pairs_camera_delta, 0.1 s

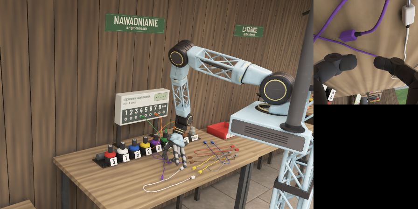R 69 343 1816, -37 93 -10, 54 12 -83, 26, tips 0 -26 158, 30 124 157, 0 23 160, -30 124 157. Camera 868, 8 -96 -28

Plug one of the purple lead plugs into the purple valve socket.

position x=-3 y=+1 z=-12 rotation rx=-0.2 ry=+18.9 rz=-0.3 grip=+1 thumb thumb_x=+0 thumb_y=+0 thumb_z=+0 index index_x=+0 index_y=+0 index_z=+0 middle middle_x=+0 middle_y=+1 middle_z=+0 ring ring_x=+0 ring_y=-1 ring_z=+0
